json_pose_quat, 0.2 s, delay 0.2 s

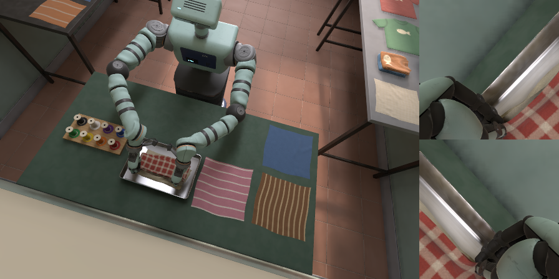R 753 -109 828, 0 0 -100, 100 -3 0, 0, tips 14 39 102, 19 47 105, 7 46 104. L 760 81 828, 0 0 -100, -100 3 0, 0, tips 16 -36 103, 18 -46 106, 6 -40 102. Base. Camera 950 210 1754, -42 -4 -91, -26 96 8
{"right": {"position": [0.753, -0.109, 0.828], "rotation": [0.003, -0.717, -0.697, 0.000], "gripper": 0.000, "thumb": [0.014, 0.039, 0.102], "index": [0.019, 0.047, 0.105], "middle": [0.007, 0.046, 0.104]}, "left": {"position": [0.760, 0.081, 0.828], "rotation": [0.001, 0.697, -0.718, -0.001], "gripper": 0.000, "thumb": [0.016, -0.036, 0.103], "index": [0.018, -0.046, 0.106], "middle": [0.006, -0.040, 0.102]}, "base": [0.000, 0.000, 0.000]}

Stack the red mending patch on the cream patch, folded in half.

{"right": {"position": [0.764, -0.109, 0.815], "rotation": [0.001, -0.718, -0.696, -0.001], "thumb": [0.018, 0.068, 0.082], "index": [0.016, 0.024, 0.092], "middle": [0.004, 0.035, 0.098]}, "left": {"position": [0.770, 0.083, 0.815], "rotation": [0.000, 0.697, -0.717, 0.000], "thumb": [0.019, -0.070, 0.081], "index": [0.016, -0.019, 0.090], "middle": [0.004, -0.033, 0.099]}}
